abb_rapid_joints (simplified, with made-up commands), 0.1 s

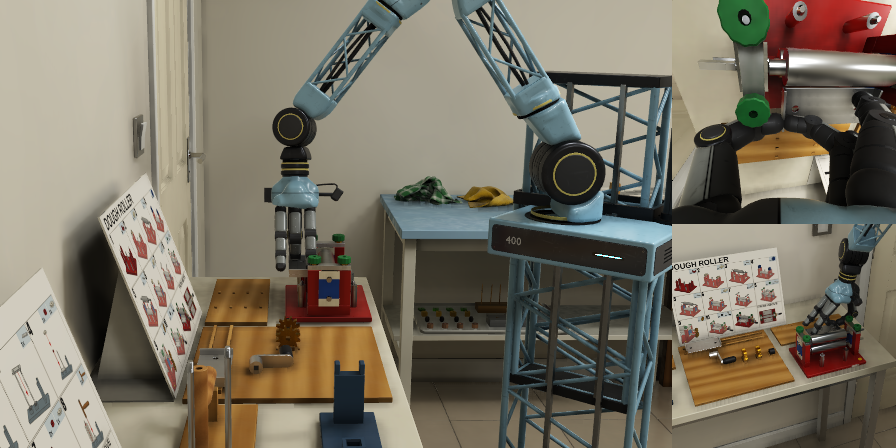R joints 52 28 1 115 15 39 -104, 461 -421 946, 12 12 -99, 74 65 17, 0, tips 0 -12 157, 30 97 175, 0 8 159, -30 103 174. Torso joints 498. Base. Camera 1805 712 1404, -78 -59 -21, -61 79 2
MoveAbsJ [52.0,27.8,1.1,115.1,15.0,39.0,-103.8], v10, fine, tool0;
g_MoveTo 0.0;
Set_thumb [0.0,-12.3,157.5];
Set_index [30.3,96.6,175.5];
Set_middle [0.0,8.4,159.4];
Set_ring [-30.3,102.8,173.5];
Set_torso [498.3];
Set_base [0.0,0.0,0.0];

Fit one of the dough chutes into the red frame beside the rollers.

MoveAbsJ [52.6,28.3,1.6,115.1,15.6,38.7,-104.7], v30, fine, tool0;
Set_thumb [0.0,-1.4,150.2];
Set_index [30.3,95.5,175.9];
Set_middle [0.0,-9.3,147.6];
Set_ring [-30.3,107.7,170.2];
Set_base [0.0,-0.1,0.0];
